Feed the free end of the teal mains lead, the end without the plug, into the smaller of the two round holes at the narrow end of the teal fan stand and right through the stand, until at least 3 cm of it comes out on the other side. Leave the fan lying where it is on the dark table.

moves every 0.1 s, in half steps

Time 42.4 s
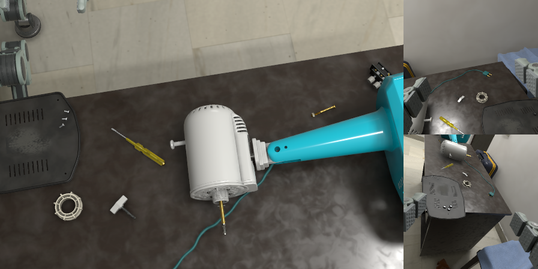C571 R285748365591531474480480404116e194806385 L420725386499525403401488498115e434790471

L500500500500500500460
L513508494499498498460
L535520485498494494460
L563534473500490492500
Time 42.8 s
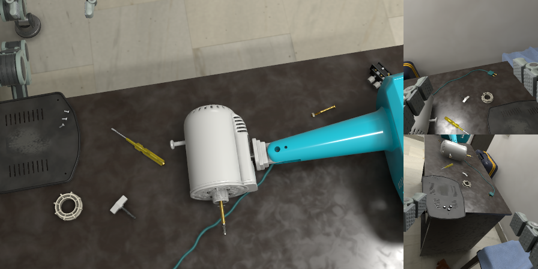C571 R285748365591531474480479404116e194806385 L425728384503525403401491495107e433792470

L585546464498486488460
L599554460498482486460
L602558457500482485469
L604556456499482484500
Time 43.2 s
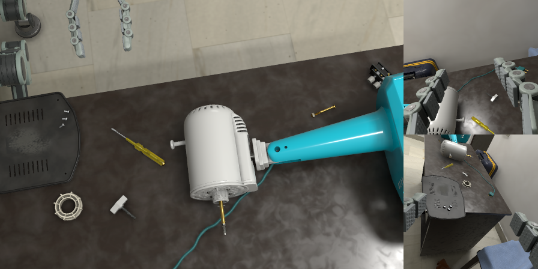C571 R285748365591531474480479404116e194806385 L447740375516523404401501483064e430801470

L604554458497482484500
L602556459498480486500
L603556461498480486500
L603558469502480491500
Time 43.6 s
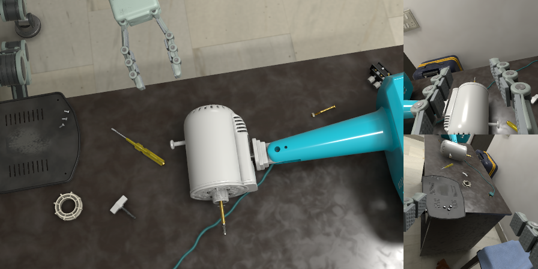C571 R285748365591531474480479404116e194806385 L469752366531520407405511470057e428807470

L606562479506476498500
L606564491510472505500
L605566502512470513500
L605566508514470519500
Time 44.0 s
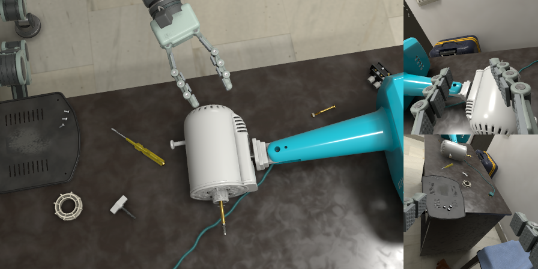C571 R285748365591531474480479404116e194806385 L493767365547530417412508453057e429805470

L603566511515470521500
L604566513516468520500e521442500
L603566511516468520500
L591558512514472519500
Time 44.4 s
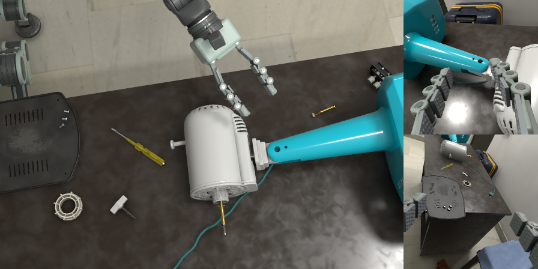C571 R285748365591531474480479404116e194806385 L515782367558548434424502435057e433793469

L572546512511476516500
L560536511508480512500
L551528510507484508500
L535520506504488507500
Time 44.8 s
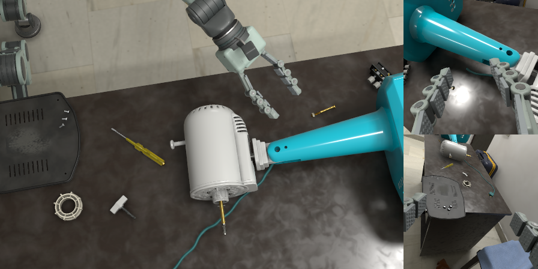C571 R285748365591531474480479404116e194806385 L527790369561557445433500426057e435783464

L517508501
L504500501
hold
hold
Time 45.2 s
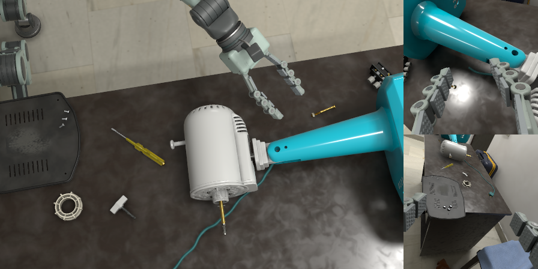C571 R285748365591531474480479404116e194806385 L528790370562557446434500425057e435784461

L506514498499500498469
L513534494497498497500
L518556490494496495500
L523568487494496493500
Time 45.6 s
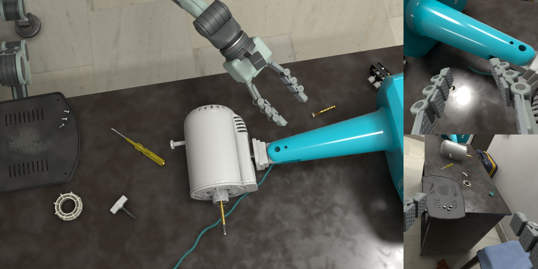C571 R285748365591531474480480404116e194806385 L531799368564554446435500424055e435787461

L526572484494496493500
L528572481496498493500
L529558479496498495500
L529544477
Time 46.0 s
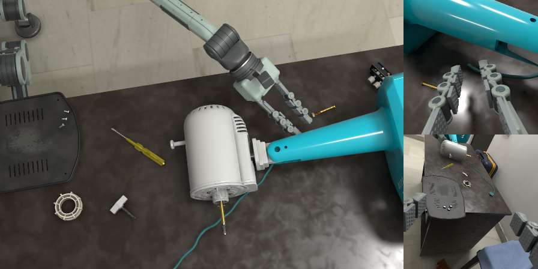C571 R285748365591531474480479404116e194806385 L538813364567550445437500423026e432793454

L521528481
L514520485
L508510491
hold
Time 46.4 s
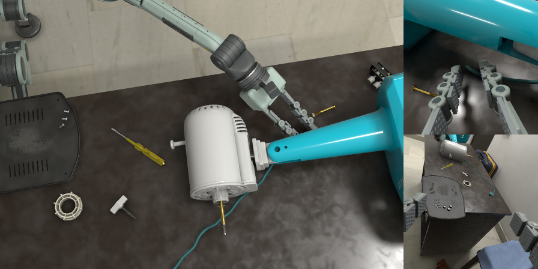C571 R285748365591531474480479404116e194806385 L540817361567550445437500423026e431794445

hold
hold
L507504496
L514510490499500498500
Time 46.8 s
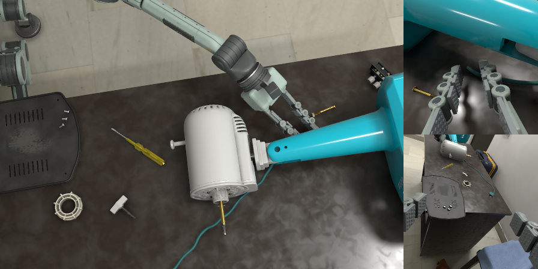C571 R285748365591531474480479404116e194806385 L542818361567550445437500423026e431793444

L512516486498500499500
L511518488
L506516492499500498500
L503514495
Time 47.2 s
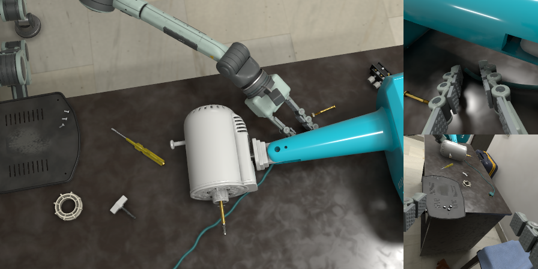C571 R285748365591531474480479404116e194806385 L543821359568548444437500423026e429791437

hold
hold
L500508500501500502473
hold
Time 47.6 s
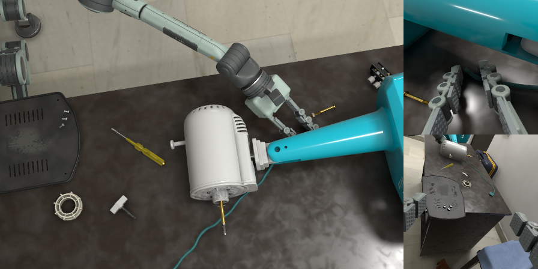C571 R284748365591531474480479404116e194806385 L543821359568548444437500423026e429791436

hold
hold
hold
hold
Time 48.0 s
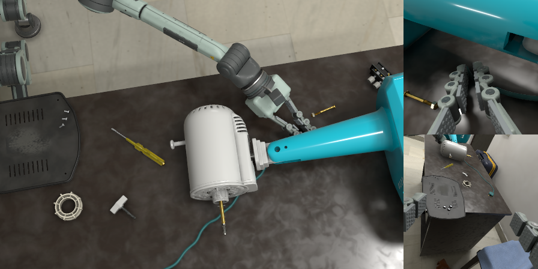C571 R284748365591531474480479404116e194806385 L544821359568548444437500422005e429791436

hold
L498506499
hold
hold
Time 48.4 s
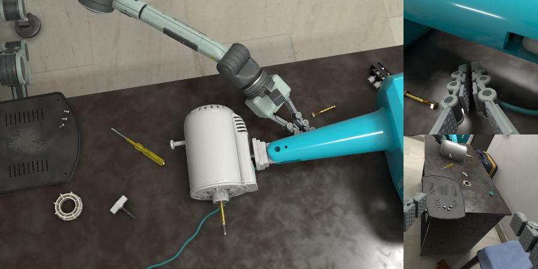C571 R284748365591531474480479404116e194806385 L544821359568548444437500422004e429791436

L502494514501498502500
L505482532502494501500
L515470556502488501500
L519468576501484504500
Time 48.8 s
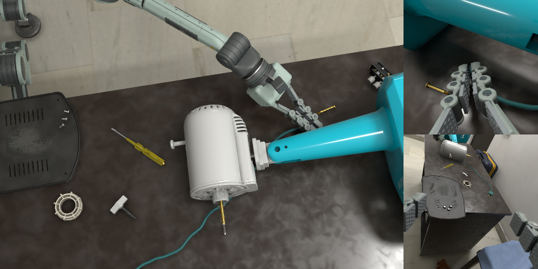C571 R285748365591531474480480404116e194806385 L546817368571549450442500418004e431792443

L522476587502480506500e514498561
L525486589502476506500
L525500589503474503500
L522508587503474503500
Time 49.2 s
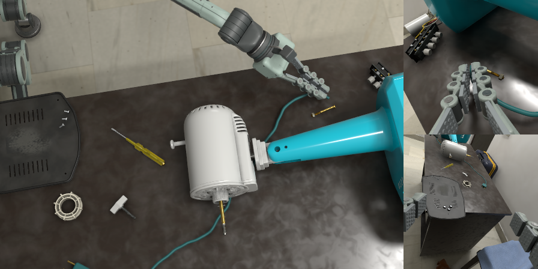C571 R285748365591531474480479404116e194806385 L550815387577552464458500409004e433791456

L518516574501480504500
L515522558501486504500
L513524542502492501500
L509520529502496501540
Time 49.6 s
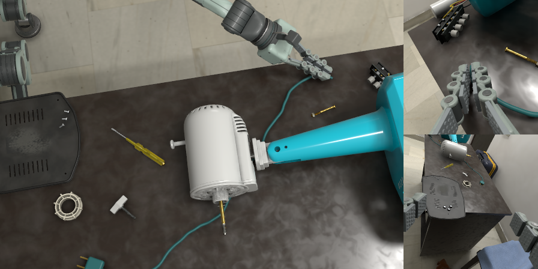C571 R285748365591531474480480404116e194806385 L553819399579554472466500406004e434790463

L504512513500498500540
L501504504500500500540
L498502501500500500540
L498500501500500500540
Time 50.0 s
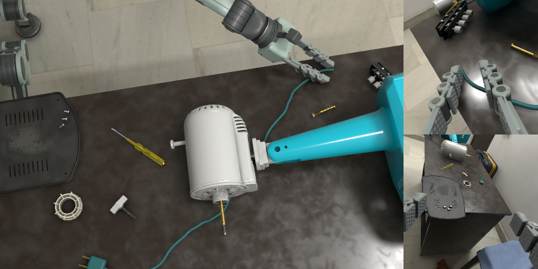C571 R285748365591531474480480404116e194806385 L554820400579554472467500406028e434790464

L499500498500500500534
hold
L500502500
hold
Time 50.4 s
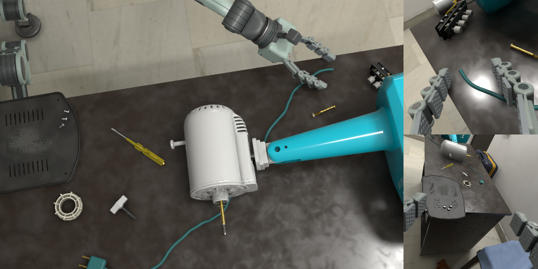C571 R285748365591531474480479404116e194806385 L554821400579554472467500406061e434790464

hold
hold
L500484500
L498470499500498500472
L483470491501488498500
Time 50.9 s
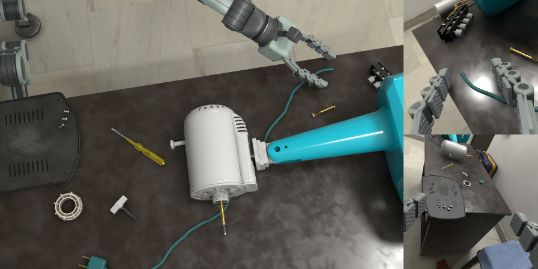C571 R285748365591531474480479404116e194806385 L553817400579554473468500405061e434789464

L466482483501478496500
L456492480498472494500
L454498478498470492500e498508492
L453502476498470492500e498508480
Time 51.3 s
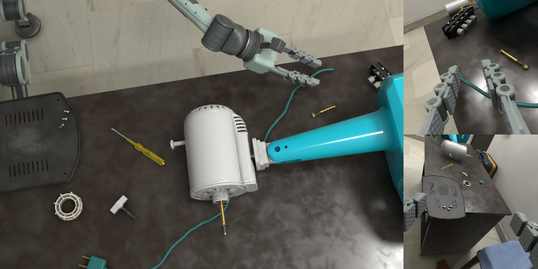C571 R285748365591531474480479404116e194806385 L545815395586550489487500401033e434790464

L453502476498472494500e500498473
L455506476499482496500e501492483
L458508479499492498500e501492498
L466510483500498500500e502492501
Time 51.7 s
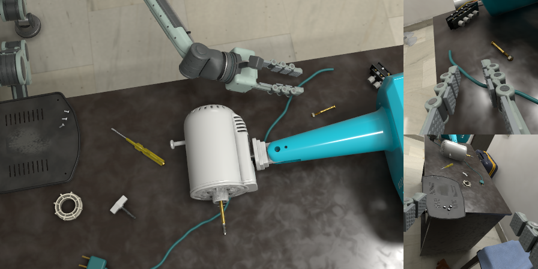C571 R285748365591531474480479404116e194806385 L536816391588547501501500400033e434789461

L476508489e502494501
L488504495e502498499
L498502499e501496502
hold
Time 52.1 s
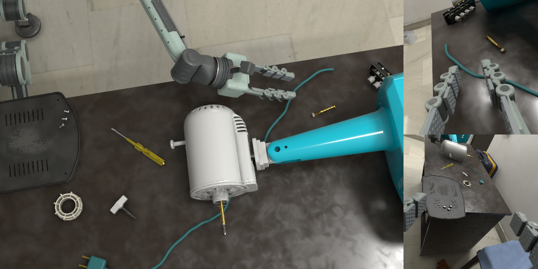C571 R285748365591531474480480404116e194806385 L531817389588547501501500400033e434788462

hold
L506506498500502500500
L513512496500504500500
L513518496500504500500
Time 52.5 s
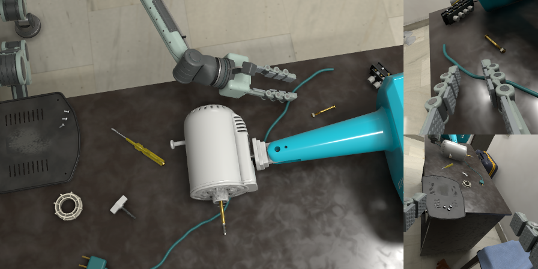C571 R285748365591531474480479404116e194806385 L533818388588547500500500400033e434788461

L512518498500504500500
L508516500
L502512499
L500508500
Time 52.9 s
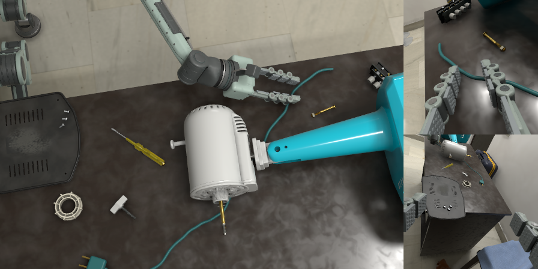C571 R284748365591531474480479404116e194806385 L535821388588547498498500400033e434790460

hold
hold
L500508500500500500466
hold
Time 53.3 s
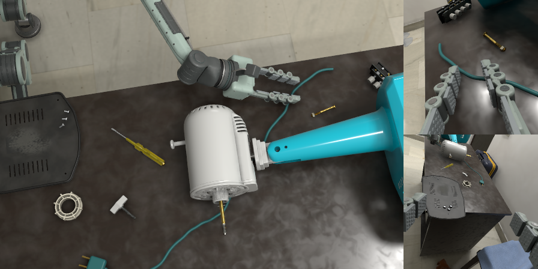C571 R284748365591531474480479404116e194806385 L535821388589546498498499400033e434790461

hold
hold
hold
hold
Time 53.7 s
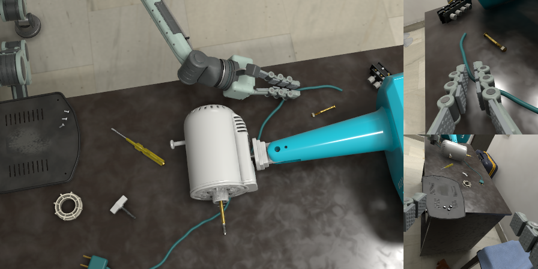C571 R285748365591531474480479404116e194806385 L535821388589546498498499400005e434790461

hold
hold
hold
hold
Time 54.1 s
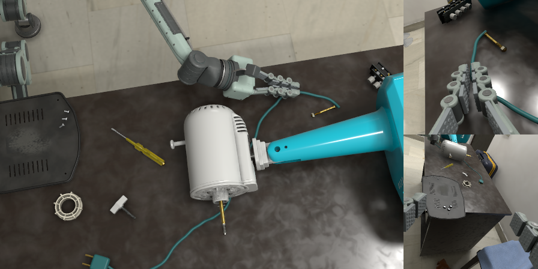C571 R284748365591531474480479404116e194806385 L535821388589546498498499400004e434790461

L498482501503504497500
L499456502508508493500
L501426502519516492500
L502412493528526496500
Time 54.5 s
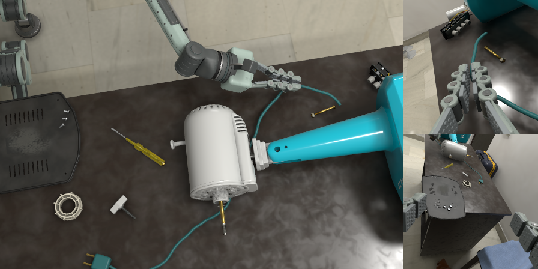C571 R285748365591531474480480404116e194806385 L535813388590543496492507401004e435785464

L504406486532530497500
L504408484535532498500
L502412487536532495500
L502416491536532493500
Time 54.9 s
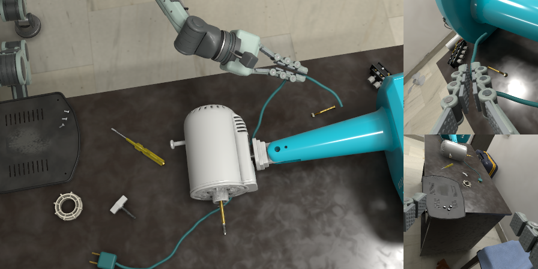C571 R285748365591531474480480404116e194806385 L535790385589544485467536412004e436778465

L498424499536530487500
L495432506536528481500
L492438509535526479500
L490440509535526479500
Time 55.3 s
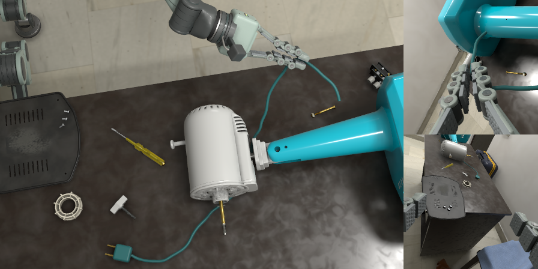C571 R285748365591531474480480404116e194806385 L534776386590537478458562434004e436771471

L489440512535526479500
L489438514533526478500
L491440513533526478500
L488446508535526477500
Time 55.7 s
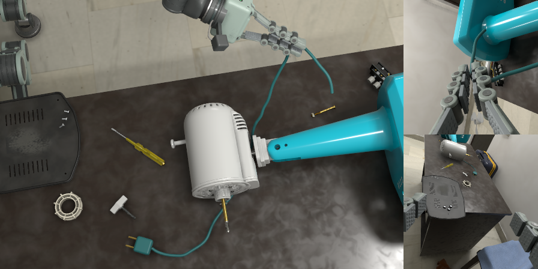C571 R285748365591531474480480404116e194806385 L531764388590530468459583462004e434759480

L477462494537524478500
L466482479537522478500
L459502466537520478500
L456512459538520480500
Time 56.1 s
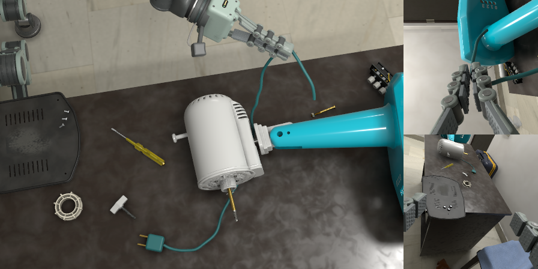C571 R285748365591531474480479404116e194806385 L525761383589526462468594490004e433753483

L453516456539522482500
L455518453539522482500
L460520451539522482500
L467526447537522485500
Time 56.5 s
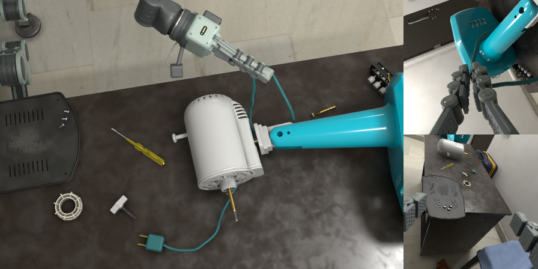C571 R285748365591531474480479404116e194806385 L514765372585527455484595526004e433753480

L483524449532518488500e513562467
L499524456525514494500e516622449
L508526464520512498500e508634437
L507520469516510497500e499596440
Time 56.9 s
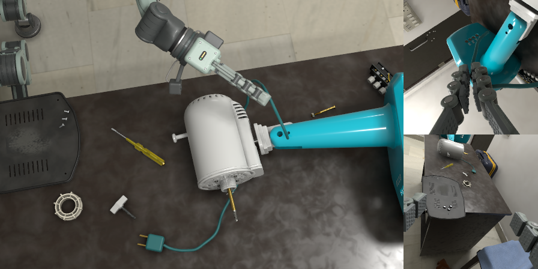C571 R285748365591531474480479404116e194806385 L514771363581533451491589545004e436775470

L501508475511506497500e496550457
L498504488
L499502498502500499500
hold
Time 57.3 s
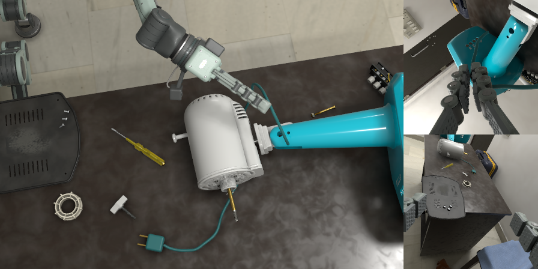C571 R285748365591531474480479404116e194806385 L514772360581534452492587549004e436781464

L500500500
hold
hold
L503502511491496505500
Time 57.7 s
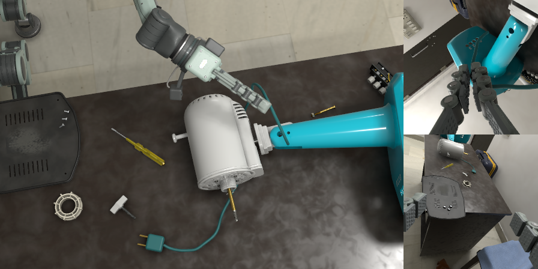C571 R285748365591531474480480404116e194806385 L514772361581534452492587548004e436781464

L509502522482490510500
L515502535474484512500e502452543
L513502538469480514500e503394553
L512500540465478517500e493372548
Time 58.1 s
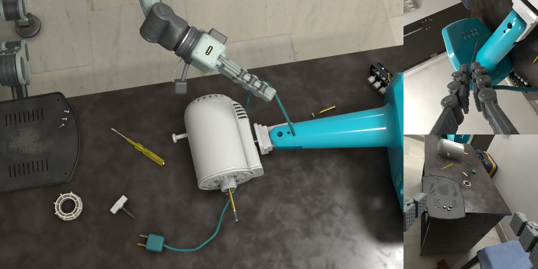C571 R285748365591531474480479404116e194806385 L517772368584531455480594527004e436768473

L517500551462476520500
L524510551460474520500
L524514545458472521500
L523522535460472520500
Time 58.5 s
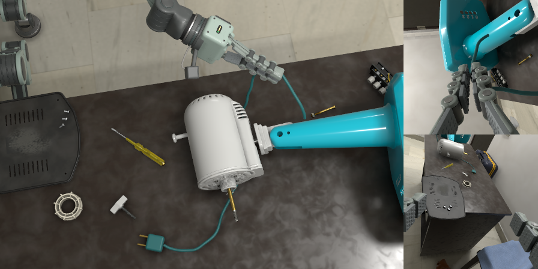C571 R285748365591531474480480404116e194806385 L521774378587531462464593492004e434755479

L526526530462472520500
L528532525462472520500
L528532525460470520500
L528534525462470520500
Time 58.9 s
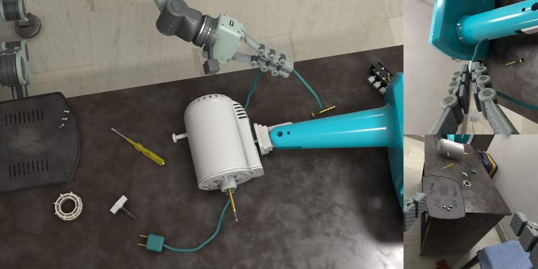C571 R285748365591531474480479404116e194806385 L528781384590534472456579457004e435760478

L528532525462472520500
L528532523462472520500
L526536524461472518500
L525544522461470516500
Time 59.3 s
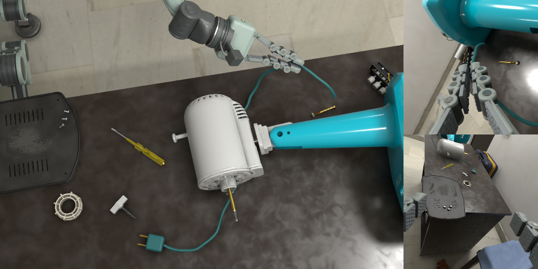C571 R285748365591531474480479404116e194806385 L534789389590540480459555427004e436765475

L527554521462468513500
L529560519462468511500
L529564519461468510500
L527564519461468510500
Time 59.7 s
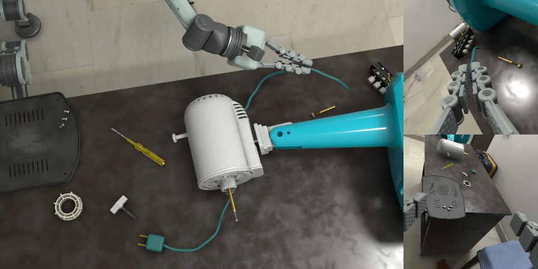C571 R285748365591531474480479404116e194806385 L540802394590543490476527407004e436774470

L526564517462468511500
L524564516466472510500
L519564513473476506500
L513556509482484501500
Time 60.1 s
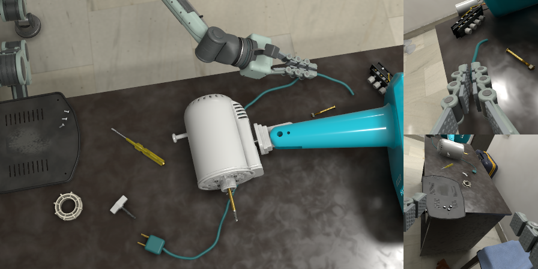C571 R285748365591531474480479404116e194806385 L545816397588547497495503400004e435783464

L507542504490490501540
L503524503496494501540
L501508502498498501540
L501500502500500500540
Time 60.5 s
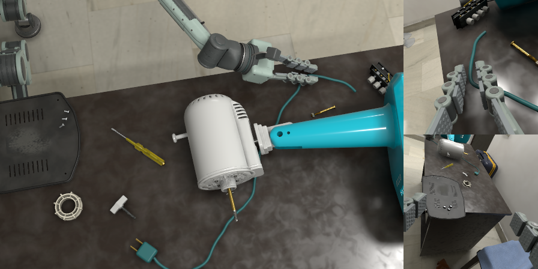C571 R285748365591531474480480404116e194806385 L545821398588547498498500400016e435786462

L500498500500500500533
hold
hold
hold
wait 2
